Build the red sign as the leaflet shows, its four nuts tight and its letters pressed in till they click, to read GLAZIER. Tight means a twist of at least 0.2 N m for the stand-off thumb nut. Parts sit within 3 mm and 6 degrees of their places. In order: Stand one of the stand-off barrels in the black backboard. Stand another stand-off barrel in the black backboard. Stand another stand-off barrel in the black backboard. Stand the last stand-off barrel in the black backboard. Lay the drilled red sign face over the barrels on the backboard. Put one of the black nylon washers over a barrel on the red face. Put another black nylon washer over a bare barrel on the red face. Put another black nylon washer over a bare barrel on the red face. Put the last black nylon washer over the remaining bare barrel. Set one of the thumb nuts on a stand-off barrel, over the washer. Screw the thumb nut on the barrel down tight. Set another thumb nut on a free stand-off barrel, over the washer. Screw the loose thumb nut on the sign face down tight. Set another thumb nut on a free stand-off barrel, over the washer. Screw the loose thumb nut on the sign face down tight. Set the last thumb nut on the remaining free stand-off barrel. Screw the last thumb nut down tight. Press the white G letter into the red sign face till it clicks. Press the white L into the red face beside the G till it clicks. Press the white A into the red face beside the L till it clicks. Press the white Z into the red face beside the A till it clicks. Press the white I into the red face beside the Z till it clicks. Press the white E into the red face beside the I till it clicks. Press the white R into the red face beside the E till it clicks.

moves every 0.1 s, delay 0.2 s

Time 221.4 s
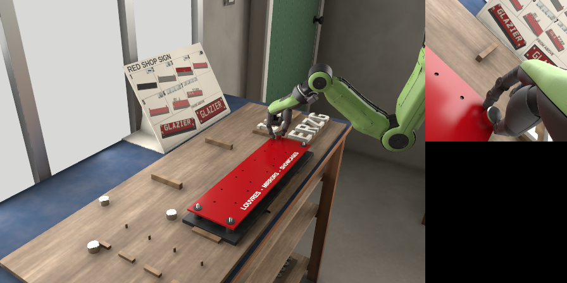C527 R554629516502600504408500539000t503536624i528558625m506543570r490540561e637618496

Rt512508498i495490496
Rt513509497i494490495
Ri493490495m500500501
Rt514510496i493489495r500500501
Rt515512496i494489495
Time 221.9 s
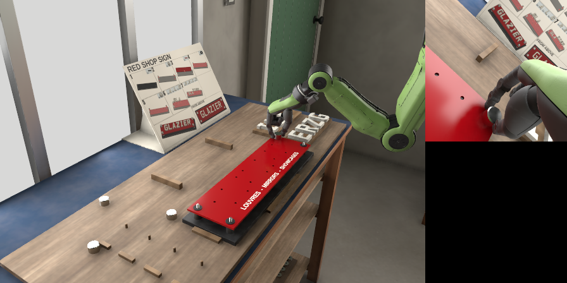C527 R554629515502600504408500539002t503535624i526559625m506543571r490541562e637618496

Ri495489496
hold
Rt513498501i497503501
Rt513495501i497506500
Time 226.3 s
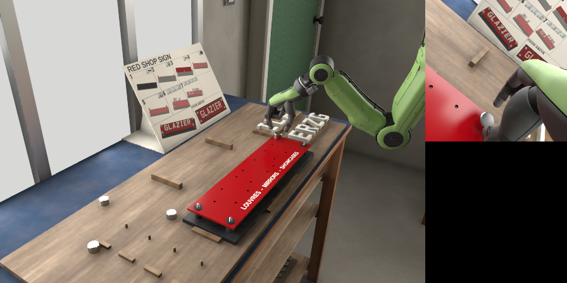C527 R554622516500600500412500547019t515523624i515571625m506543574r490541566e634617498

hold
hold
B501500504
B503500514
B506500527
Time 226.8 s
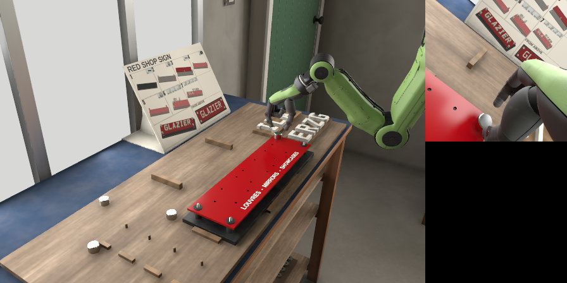C527 R554621515500600500412500547019t515523624i515571625m506543574r490541566e633617498

R498500499500500500500 B508500539
B510500550
B512501559
B514501566
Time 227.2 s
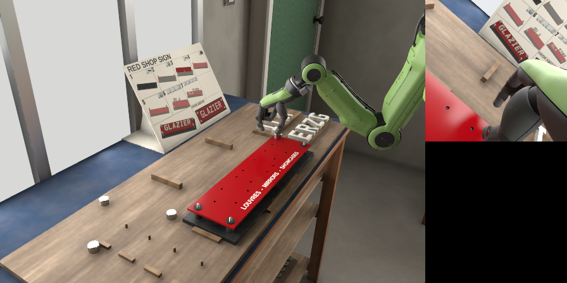C527 R544621506500600500408500539019t515523624i515571625m506543574r490541566e626617496

B516501571
B516501573
B516501575
B516501574
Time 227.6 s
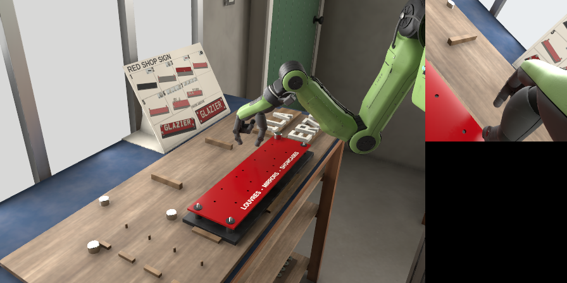C527 R525621483500600500402500519019t515523624i515571625m506543574r490541566e609617491

B515501571
R500500499 B514501565
B512501558
B510501549
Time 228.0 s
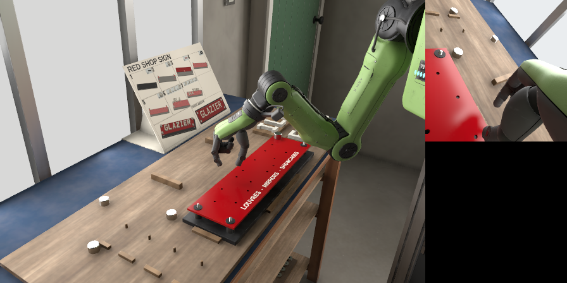C527 R510621451500600500400500494019t515523624i515571625m506543574r490541566e587617477

B508501538
B506500526
R501500501 B503500513
R501500502
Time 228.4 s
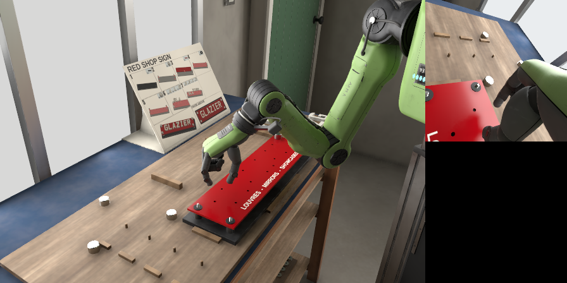C527 R505621433500600500402500482019t515523624i515571625m506543574r490541566e579617469

hold
hold
hold
hold
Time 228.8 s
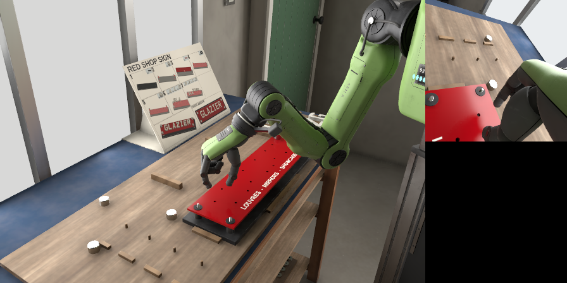C527 R505621433500600500402500481019t515523624i515571625m506543574r490541566e578617469

R478500496500501500500
R457500491500503500500
R449500489
R450502490500502500500
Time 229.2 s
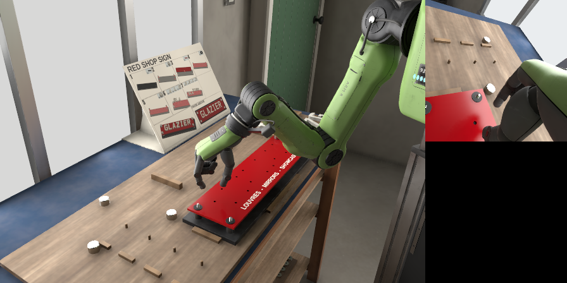C527 R496621431500600500401500483019t515523624i515571625m506543574r490541566e571615466

R460513493
R473523496
R487518498
hold
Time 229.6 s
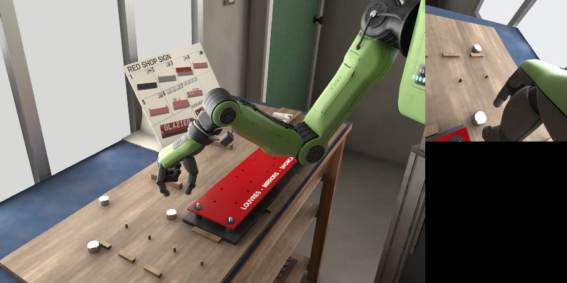C527 R480625428501600500401501485019t515523624i515571625m506543574r490541566e561610462

R499501500
R500500500500500501500
hold
R500502501
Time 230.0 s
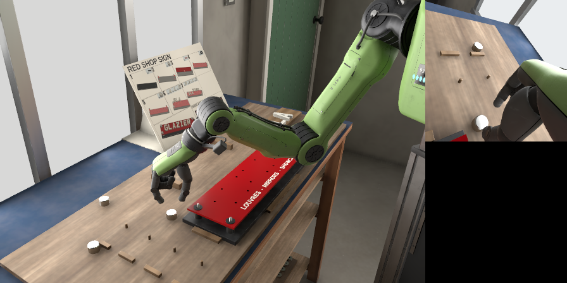C527 R477629428500600500401500485019t515523624i515571625m506543574r490541566e561610462

R500513500
R499523500500499500500
R499524500
R500519500500499500500
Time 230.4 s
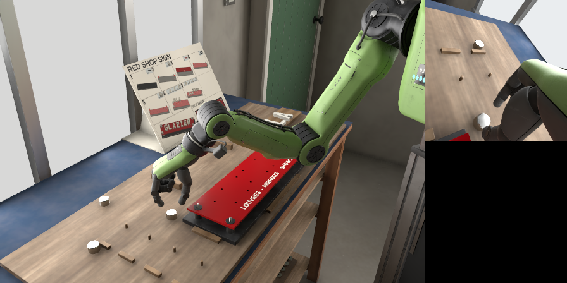C527 R477632428500600500401500485019t515523624i515571625m506543574r490541566e562611462

R501511500
hold
hold
R501501499
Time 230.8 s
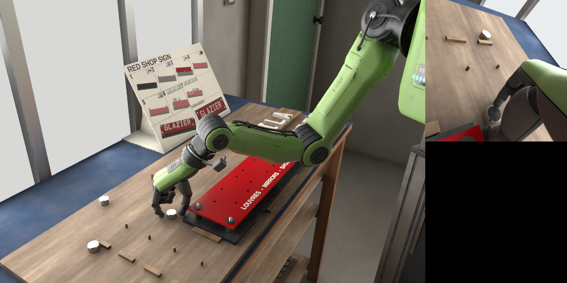C527 R477639428500600500401500483019t515523624i515571625m506543574r490541566e564612463

R502501499
hold
hold
hold
Rt500505500i500495500
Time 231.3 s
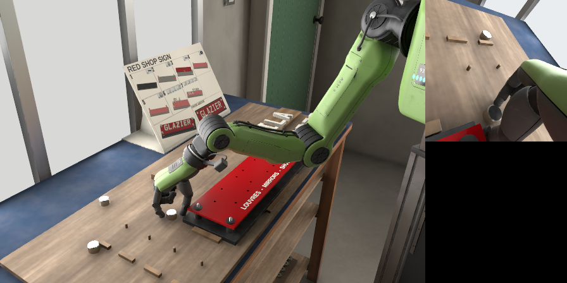C527 R478639428500600500401500483020t515523624i515572625m506543574r490541566e565612463

hold
Ri500494500
R501501500t500504500i500494500
Ri501494500
Rt500503500i501493499
Rt501500500i500496499
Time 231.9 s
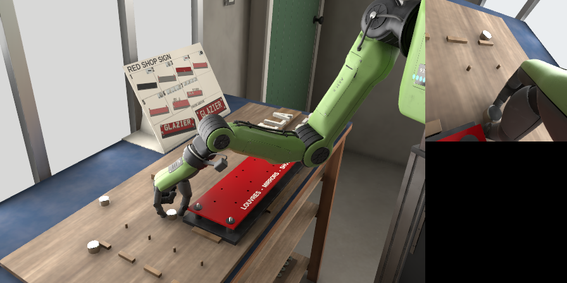C527 R478639428500600500401500483012t515529624i515567626m506543574r490541566e565612463

Rt501505499i501492498m500500499r500500499
Rt501510497i502489497m500500497r500500497
Rt501513496i502486496
Ri502487496m500500497r500500497
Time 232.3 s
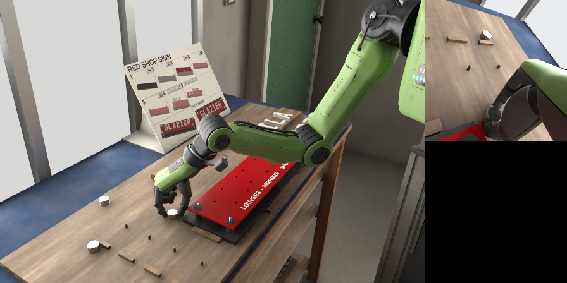C527 R478639428500600500401500483011t515528624i515565626m506543574r490541566e565612463

Rm500500497r500500497
Ri502487496m500500497
Rm500500497r500500497
hold
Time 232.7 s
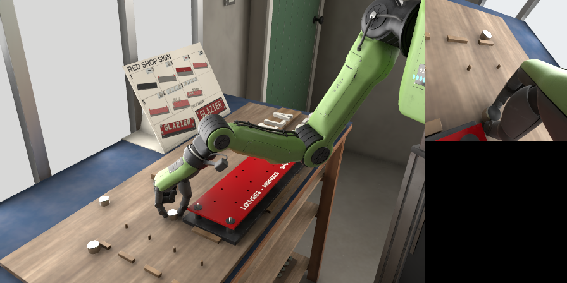C527 R478639428500600500401500483009t515530624i515564625m506543569r490541561e565612463

R500491500m500500497r500501497
R500474500500501500500
R502461505500503501500t500508498i501491498m500500497r500501498
R509459514500506500500t500504499i501495499m500501498r500501499
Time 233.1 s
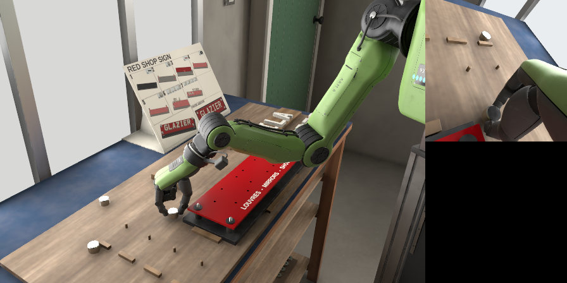C527 R478634428500600500401500484009t515530624i515564625m507543566r490542558e564612463

R516469526500510500500t500505499i501494499m500501499r500501500
R521485537500514500500t500507499i501492498
R525497543500517499500t500509498i501491497
R525500543500518499500t501510497i502490497r500500499
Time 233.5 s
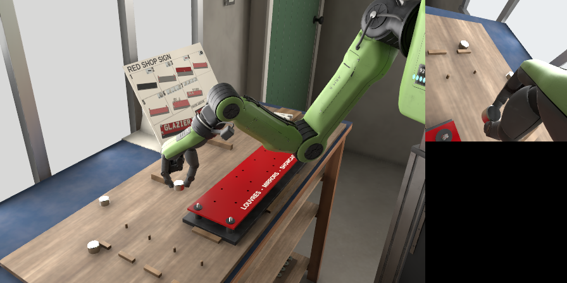C527 R484621438499600500400499499010t515529624i515564626m507544564r490543557e563611471

R518501531500513500500t501511497i502489497m500501499
R508501515501506500500t501513497i502488497
Rt501510497i501489497
Rt501506499i501493499
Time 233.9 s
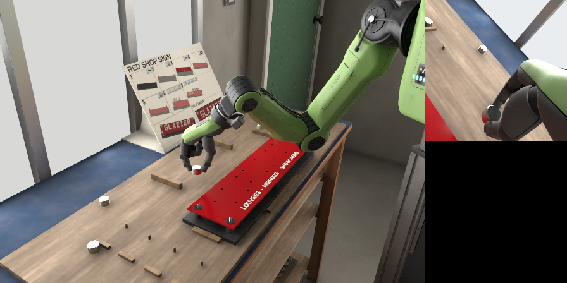C527 R492621451499600500402499517010t515530624i516564625m507545563r490543556e569612484

Rt501504499i501494499m500499501r500500501
Rm500499502 B498500504
Rr500500502 B494500516
Rm500500502 B488500533
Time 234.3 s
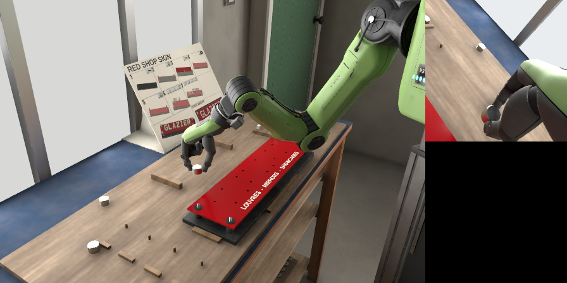C527 R492621451500600500402499517010t515529624i515564626m507545563r490543556e568612484

R501499498500500500500 B482499548
B477499559
B475499564
B475499565
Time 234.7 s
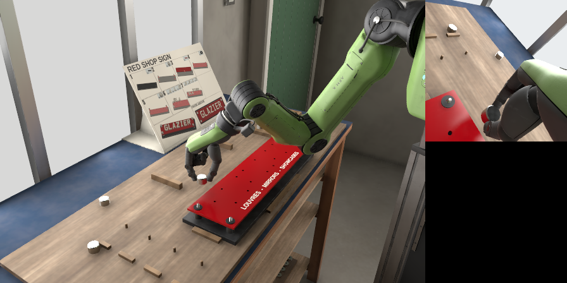C527 R497622435500600500400500504010t516529624i515564626m507544565r490543558e569612477

B476499562
B479499554
B484499541
B491500524
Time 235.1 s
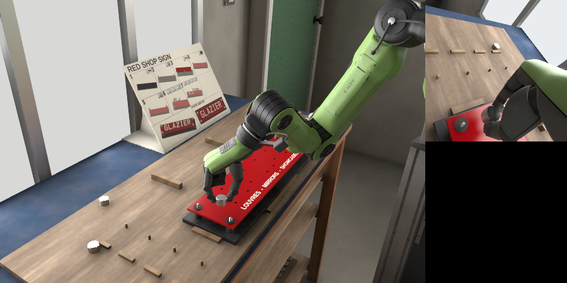C527 R509621414500600500401500485010t516529624i515564626m507544566r490543558e571612469

hold
R499501500
hold
hold
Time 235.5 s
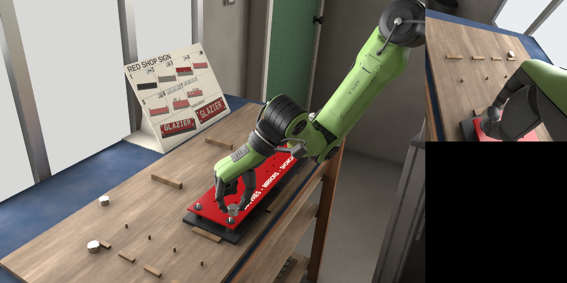C527 R512621410500600500402500481010t516529624i515564626m507544566r490543558e571612468

R501499500
hold
hold
R498500505500503500500
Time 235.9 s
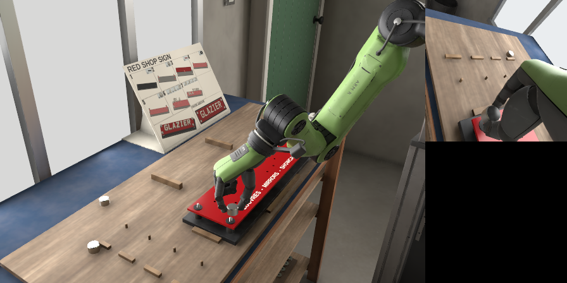C527 R512621410500600500402500481010t516529624i515564626m507544566r490543558e571612468

R497500509500505500500
R498500507500504500500
hold
hold
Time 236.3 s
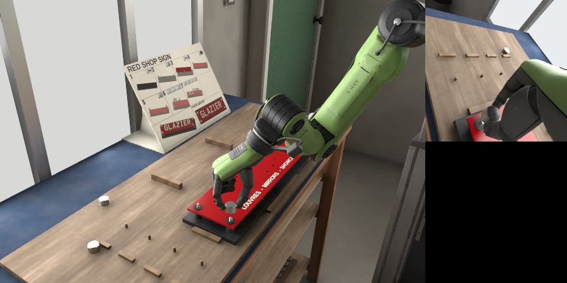C527 R511621413500600500401500486010t516529624i515564626m507544566r490543558e571611470

hold
R500501500
R500503500
R500505500
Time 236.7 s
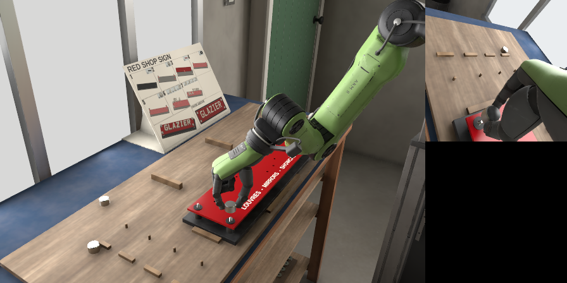C527 R511621413500600500401500486010t516529624i515564626m507544566r490543558e571611470

R501506500500499500500
R501505499
R500505499
R500505500
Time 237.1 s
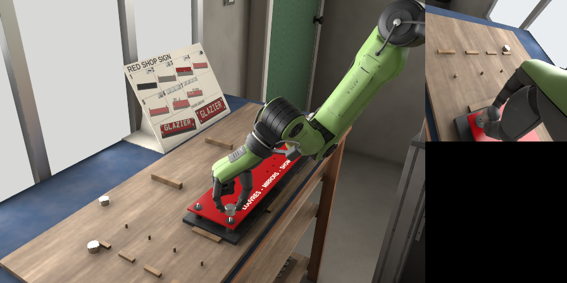C527 R511624413500600500401500485010t516529624i515564626m507544566r490543558e571611470

R500505500501499500500
R500505500
R500506500
R500505500500500500500
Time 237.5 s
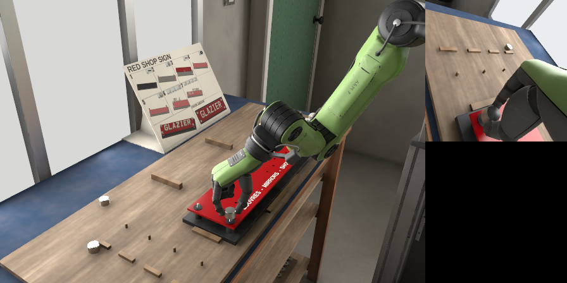C527 R511626413500600500401500484010t516529624i515564626m507544566r490543558e573612471

R501505500500499500500
R501506500t501507498i500493498r500499500
Rt501508498i500493498m500500499r500500499
Rt501506499i500496499
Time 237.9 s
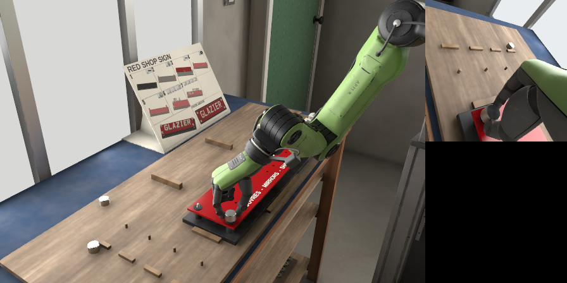C527 R511628413500600500401500483009t515529624i515563625m507544566r490542558e574612472

Rt502507499i501495499
Rt502506499i501496499m500500501r500500501
Rt501506498i501494498
Rt500496500i500504500m500500502r500499502
Rt498495500i501505500m500500503r500499502
Rt493497500i506503500r500500502
Rt488502500i511498500m500500502r500500502
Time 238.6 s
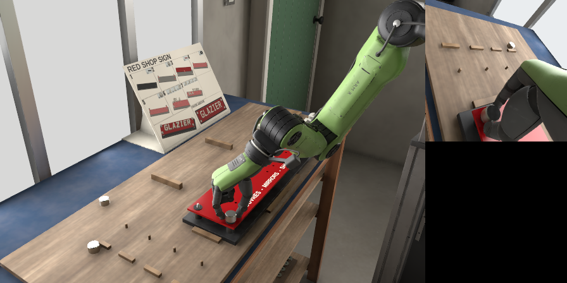C527 R511628413500600500401500483012t515528624i515565625m507544566r490542559e574612472

Rt486506500i513494500m500500502r500500502
Rt491508500i509493500
Rt499509499i502492499m500500502r500500501
Rt507511499i496489498r500500501
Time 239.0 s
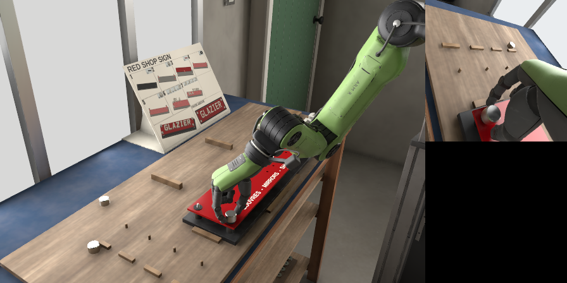C527 R511629413500600500401500483009t501529624i528563625m507544569r490542561e574612472

Rt510512498i493486496
R500500500t510506500i494489497r500500501
Ri494490496m500500501
Rt510506499i494490496
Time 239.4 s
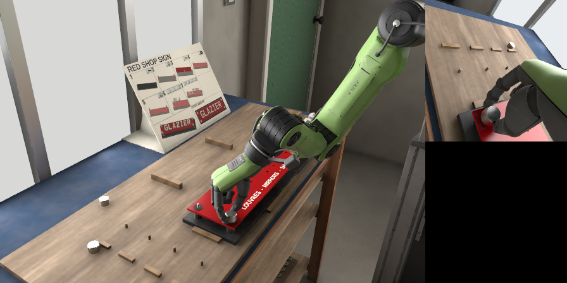C527 R511629413500600500401500483000t504537624i528559626m507544571r490542563e574612472

Rt510506498i493490496
Rt511507497
Rt511508497i494490496r500500501
Rt511510497i495489496
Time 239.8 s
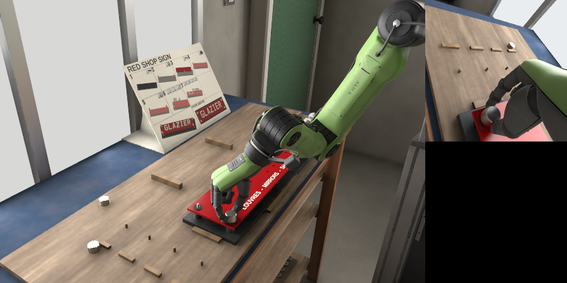C527 R511629413500600500401500483004t507533624i523561626m507544572r490542563e574612472

Rt511511497i496489496
hold
Rt504498500i498502500
Rt503495500i499505500
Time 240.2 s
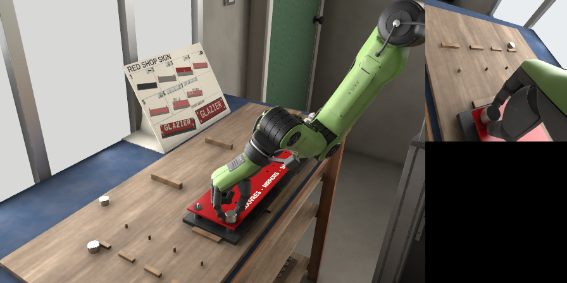C527 R511629413500600500401500483007t512531624i517562626m507544572r490542564e574612472

Rt502495500i499506500
Rt497497500i503504500
Rt490501500i509500500
Rt486505500i513495500
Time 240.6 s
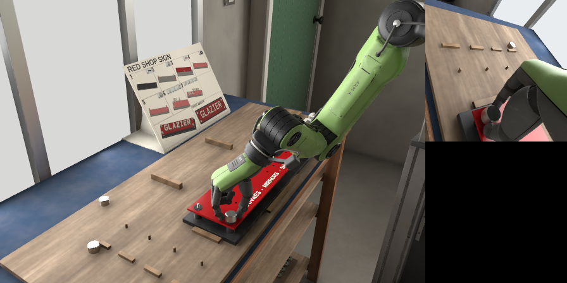C527 R511629413500600500401500483015t514526624i516567626m507544572r490542564e574612472

Rt488507500i512493500
Rt496508499i505492499
Rt504510499i497490498
Rt510512498i493487496
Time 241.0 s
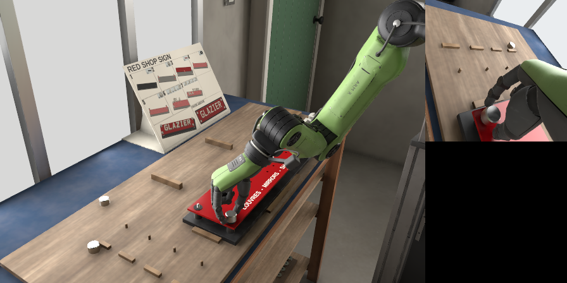C527 R511629413500600500401500483006t499532624i530561626m507544572r490542564e574612472

Rt511508500i494489497
Ri495490497
Rt510506499i495491497
Rt510507498i494490496
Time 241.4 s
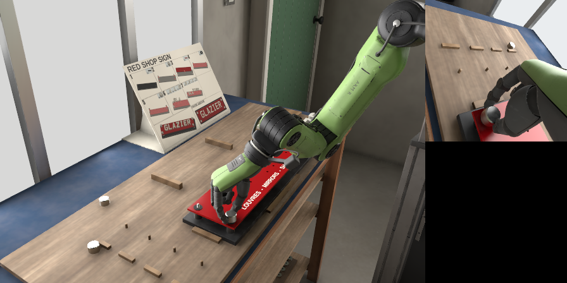C527 R511628413500600500401500483001t504536625i528559626m507544572r490542564e574612472

Rt511507497i494490495
Rt511508497i494490495
Rt511509497i495489496
Rt510510496i495489496
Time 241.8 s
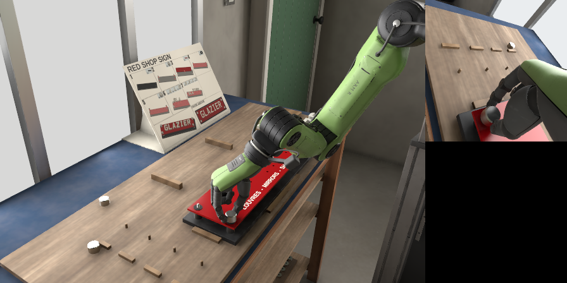C527 R511629413500600500401500483004t507533624i523561626m507544572r490542564e574612472

Rt510511496
Rt505498500i497501500
Rt503496500i499504500
Rt502495500i500506500
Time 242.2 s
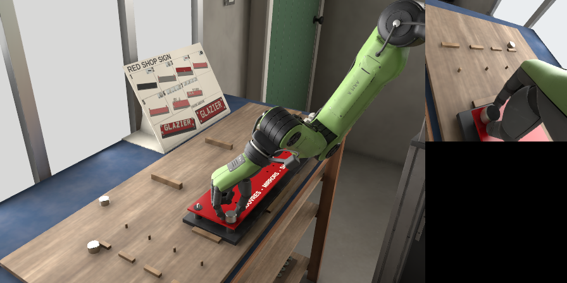C527 R511629413500600500401500483008t513530624i516561625m507544572r490542564e574612472

Rt499496500i502505500
Rt493499500i507502500
Rt488503500i512497500
Rt487507500i513493500
